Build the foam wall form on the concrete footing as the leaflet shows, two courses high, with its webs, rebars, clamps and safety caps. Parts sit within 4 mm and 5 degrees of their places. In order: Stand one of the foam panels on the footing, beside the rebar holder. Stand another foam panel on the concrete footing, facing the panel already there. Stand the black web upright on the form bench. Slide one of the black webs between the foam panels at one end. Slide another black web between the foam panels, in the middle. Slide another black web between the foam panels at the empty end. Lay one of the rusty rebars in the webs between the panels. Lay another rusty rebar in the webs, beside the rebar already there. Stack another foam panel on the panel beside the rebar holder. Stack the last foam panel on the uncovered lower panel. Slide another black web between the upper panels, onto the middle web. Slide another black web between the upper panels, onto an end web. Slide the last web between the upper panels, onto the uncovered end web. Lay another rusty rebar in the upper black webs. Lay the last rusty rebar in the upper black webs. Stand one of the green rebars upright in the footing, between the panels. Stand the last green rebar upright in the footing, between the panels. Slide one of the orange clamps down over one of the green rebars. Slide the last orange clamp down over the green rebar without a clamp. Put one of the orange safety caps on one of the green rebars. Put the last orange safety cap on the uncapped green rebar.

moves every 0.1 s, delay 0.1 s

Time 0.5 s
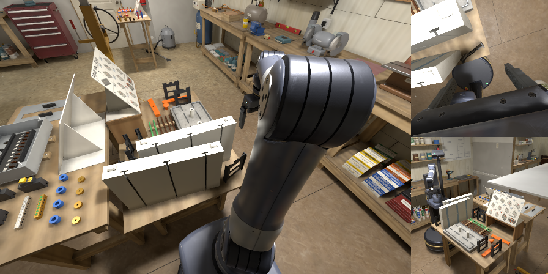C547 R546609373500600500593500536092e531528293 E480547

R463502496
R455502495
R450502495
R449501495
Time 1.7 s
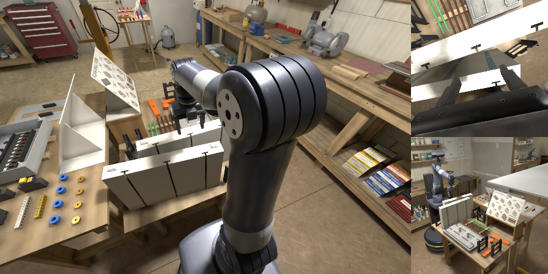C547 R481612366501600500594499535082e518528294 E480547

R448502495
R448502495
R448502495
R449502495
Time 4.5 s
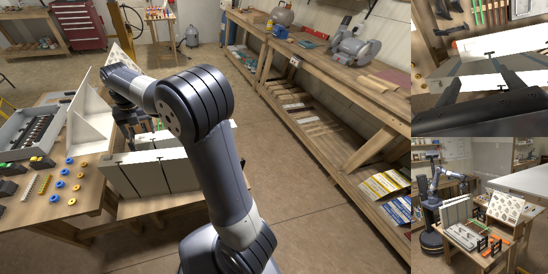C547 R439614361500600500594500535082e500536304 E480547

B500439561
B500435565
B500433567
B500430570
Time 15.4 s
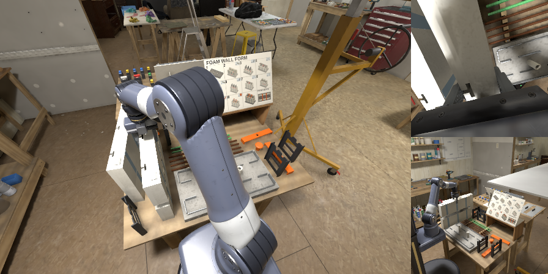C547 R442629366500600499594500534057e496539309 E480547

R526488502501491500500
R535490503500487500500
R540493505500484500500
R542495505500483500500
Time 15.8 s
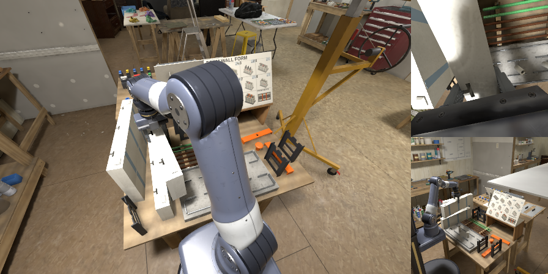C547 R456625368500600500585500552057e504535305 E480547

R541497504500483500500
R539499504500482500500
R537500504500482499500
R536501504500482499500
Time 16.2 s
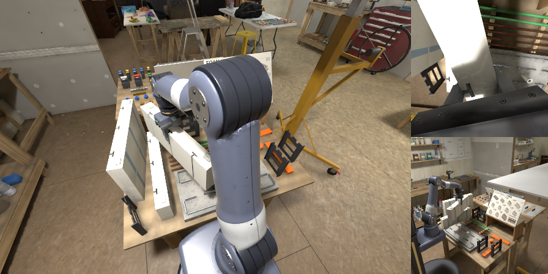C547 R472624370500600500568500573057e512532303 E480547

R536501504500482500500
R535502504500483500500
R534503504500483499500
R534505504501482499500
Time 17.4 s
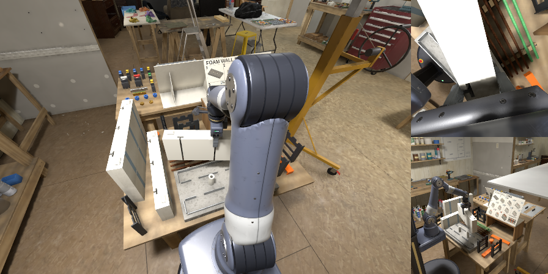C547 R514641376499600499492501600057e523532308 E480547

R515538501501483500500
R509537501501486500500
R505531500500490500500
R502522500500494499500
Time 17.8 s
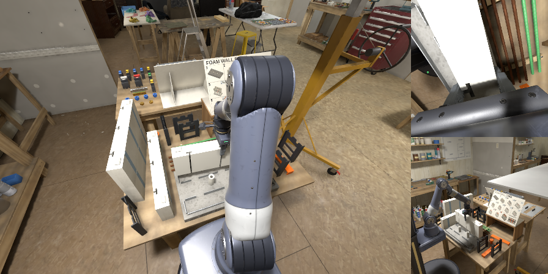C547 R519657376499600499471500596057e524537318 E480547

R501514499500497500500
R500506499
hold
hold
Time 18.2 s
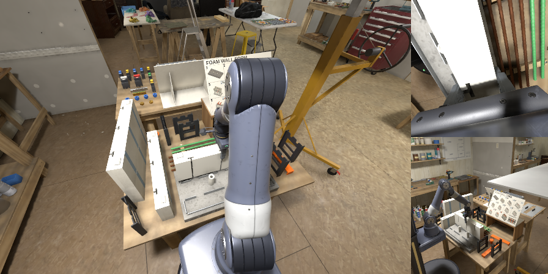C547 R519661376499600499469500595057e524539321 E480547

hold
hold
R499499499
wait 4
R501500500
R502501501501500499500
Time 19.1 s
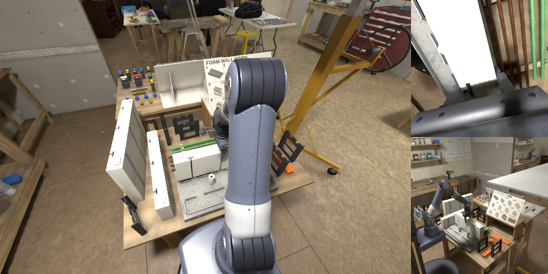C547 R519661376499600499469500595057e524539321 E480547

R503502503501499499500
R502502502
R502503501
R501504500
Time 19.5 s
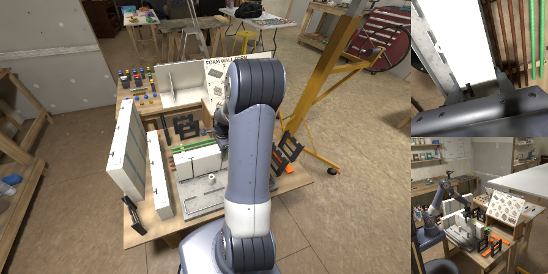C547 R520662377500600500468500595057e524540322 E480547

R500504500500500499500
R500504500
R500504499
R501505499
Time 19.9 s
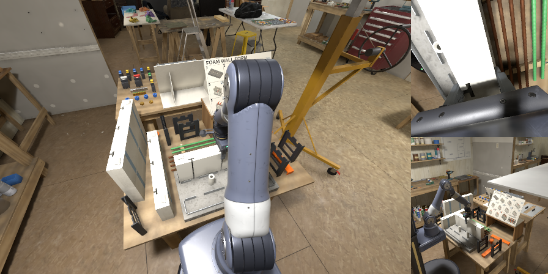C547 R520664378501600500468500595057e524540323 E480547

R500499499500500500500
hold
hold
hold
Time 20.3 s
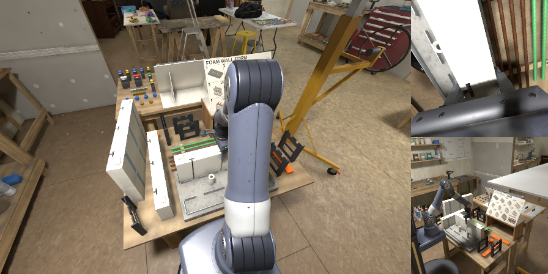C547 R520665378500600500468500595057e524540324 E480547

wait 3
R500496499501500500500
R500493499
R500492499
R501492500
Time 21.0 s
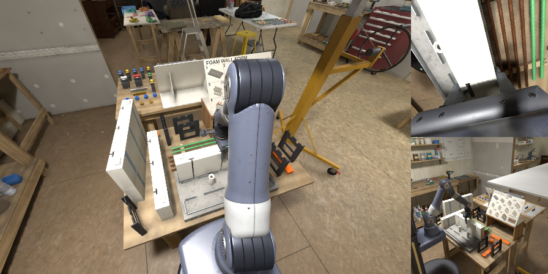C547 R520663377501600501468499595057e524539322 E480547

hold
hold
R500499499
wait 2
R501500500
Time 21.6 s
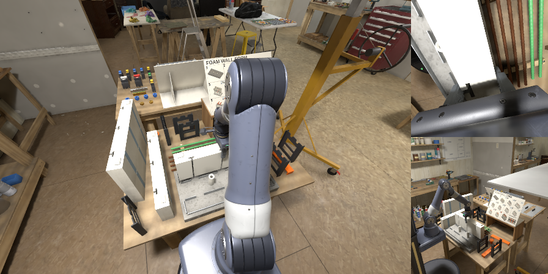C547 R520661377501600501468499595057e524539321 E480547

R501501500
R501503499
R501504499
R501504499
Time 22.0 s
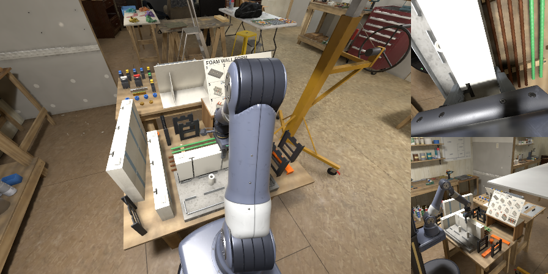C547 R520663377500600501468499595057e524539322 E480547

R500504500499500500500
R500505500
R500505499
R500504499
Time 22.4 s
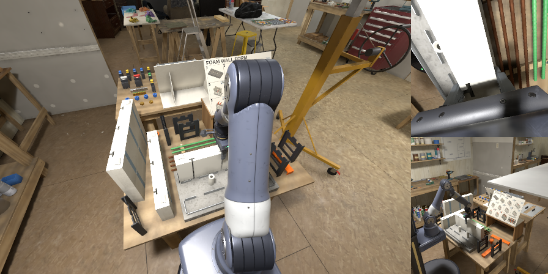C547 R520665377501600500468500595057e524541324 E480547

R500504499
R500504499
R500504499
R500503499500500500500
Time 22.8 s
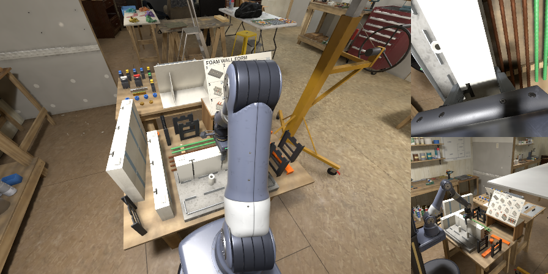C547 R520667377501600500468500595057e524541325 E480547

R500502500
hold
R500499499
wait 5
R500500500500500500523
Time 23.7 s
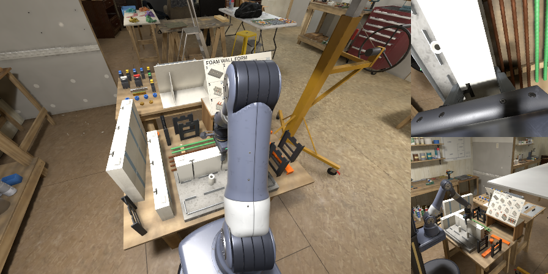C547 R520667377501600500468500595057e524541325 E480547

hold
hold
R501499499
hold
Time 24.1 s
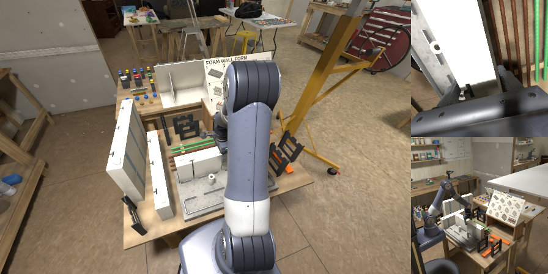C547 R520667377501600500467500595080e524541325 E480547

hold
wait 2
R500494500
R500486499
R500478499
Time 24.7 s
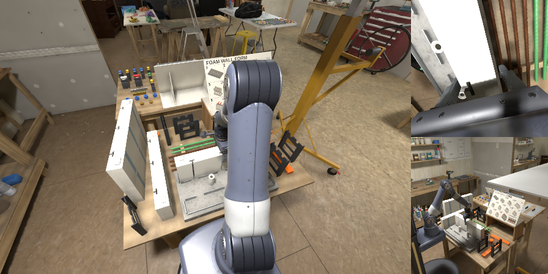C547 R520664377501600500468500595080e524540323 E480547

R500471499500501500503
R498461499500506500500
R496454499500511500500
R489455498500514500500
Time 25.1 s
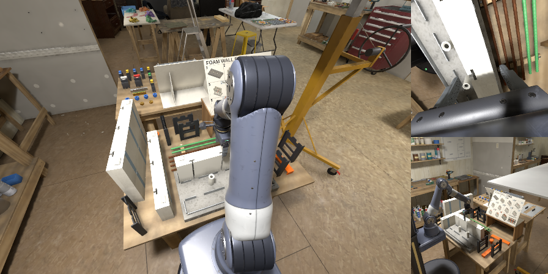C547 R519648377501600500476500597083e524534313 E480547

R482460497500517500500
R475468496500518500500
R469476495500518501500
R465485495500518501500
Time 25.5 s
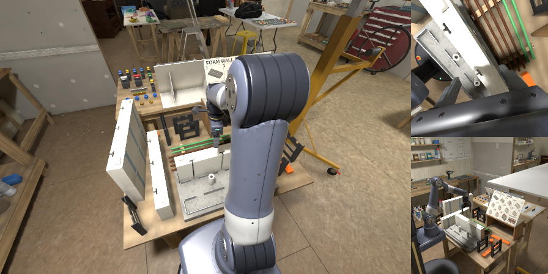C547 R508633376501600500502500600083e522531304 E480547

R464492495499518500500
R465498495499517500500
R465502495500518501500
R465504495500518501500
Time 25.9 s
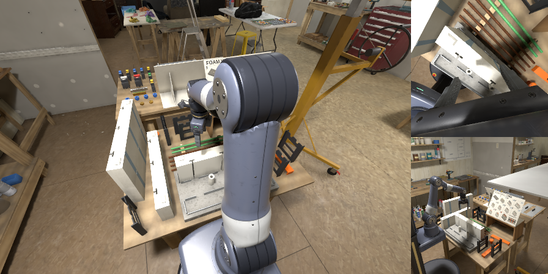C547 R492632373501600500529500596083e517531304 E480547

R465506495500518501500
R467508495500518501500
R467509495500518501500
R466510496501518501500
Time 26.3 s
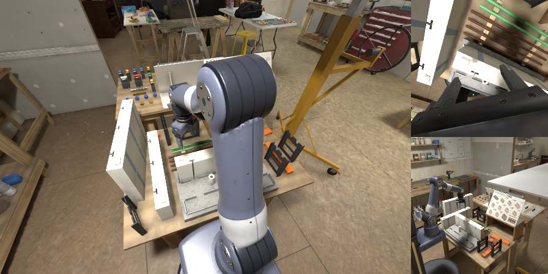C547 R477635371501600499554500584083e511533307 E480547

R466511495500518500500
R467512495500517500500
R466513495500517501500
R466515495500518501500
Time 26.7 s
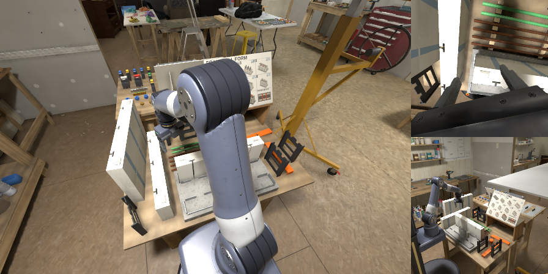C547 R462641369501600500575500566083e503537310 E480547

R465517495500518501500
R465521495500518501500
R468524495500517501500
R475526497501514500500
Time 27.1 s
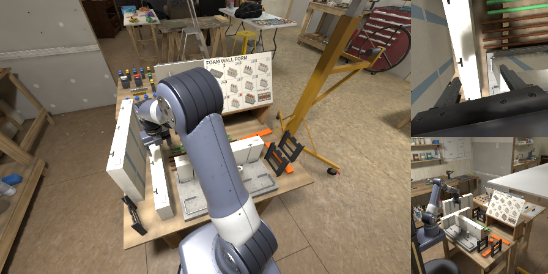C547 R448649367500600499589500546083e495541313 E480547

R485526498501511500500
R494520498500507501500
R499512499500504501500
R501505500
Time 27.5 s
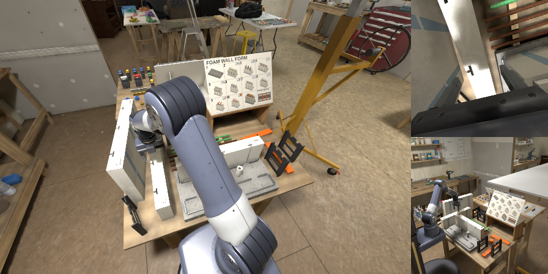C547 R442659366500600500595500532083e487548318 E480547

hold
hold
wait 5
R502501499
R501504499
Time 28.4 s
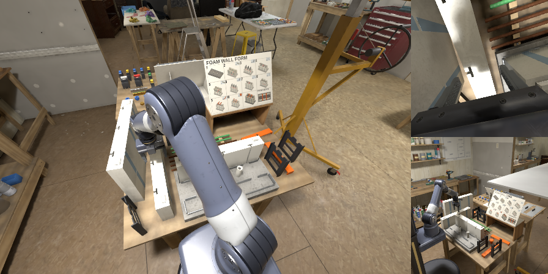C547 R442660366500600500595500532083e487548318 E480547

R500508499
R499511499
R498516498
R498519498
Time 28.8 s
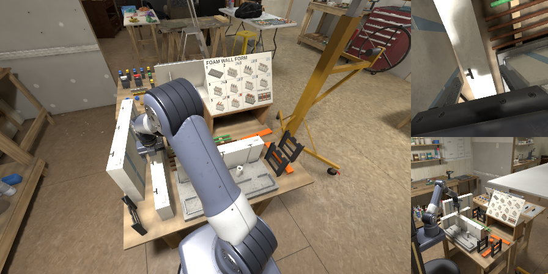C547 R442664366500600500595500532083e485550320 E480547

R499520499
R500520500
R501517500
R501513499
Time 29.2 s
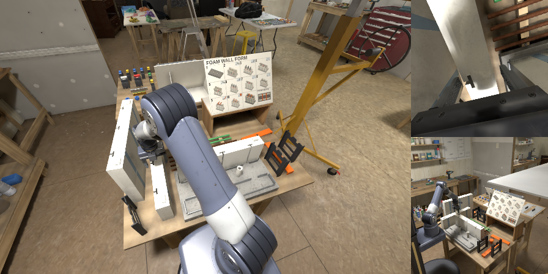C547 R441674365500600500595500532083e482555323 E480547

R501508499
R501503500500500501468
R501501500
R501501499
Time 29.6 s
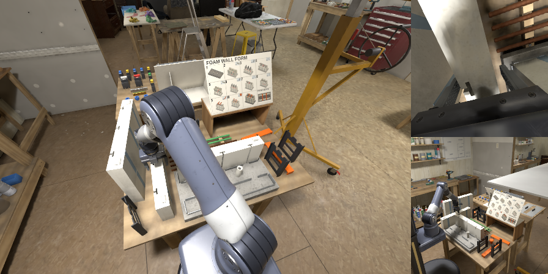C547 R441677365500600500595500532077e481556324 E480547

hold
hold
R501499500
hold
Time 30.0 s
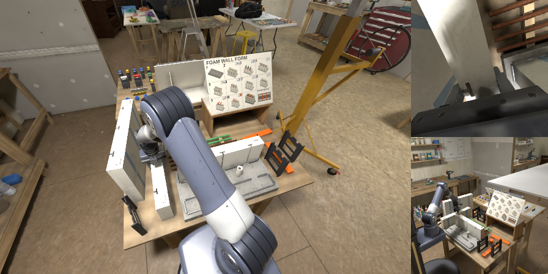C547 R441677365500600500595500532053e481556324 E480547

hold
hold
R501492500
R501484500500501500500
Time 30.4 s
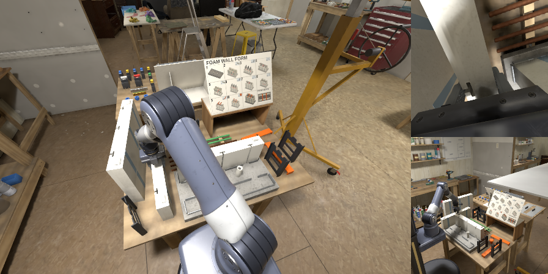C547 R441676365500600500595500532052e482556323 E480547

R502476499500502500500
R502469499500504500500
R503459499500507500500
R505451498500510500500
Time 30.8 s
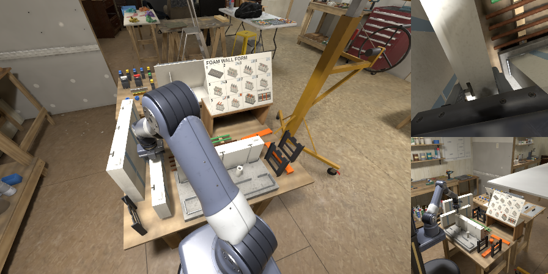C547 R442663365500600500597500526052e486549318 E480547

R509448497500512500500
R512448497500513500500
R517449495500513500500
R521451493500514500500
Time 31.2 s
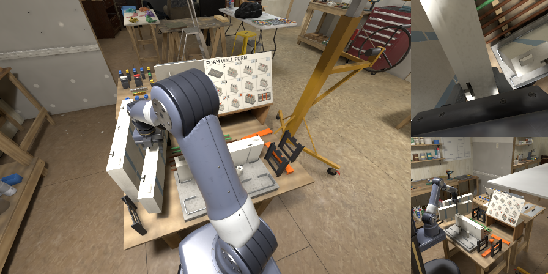C547 R446640364500600500600500506052e496539309 E480547

R526454492500514500500
R531457491500515500500
R537462489500516500500
R541468488500516500500
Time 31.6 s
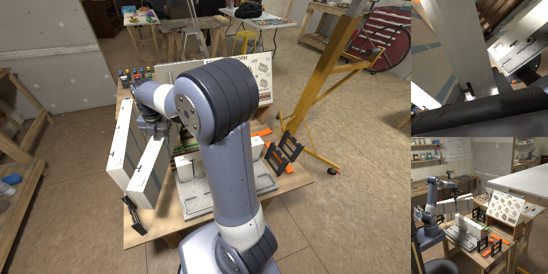C547 R459621360499600500599501483052e509531298 E480547

R546474487500516500500
R549479486500516499500
R550485485499517499500
R551490485499517500500
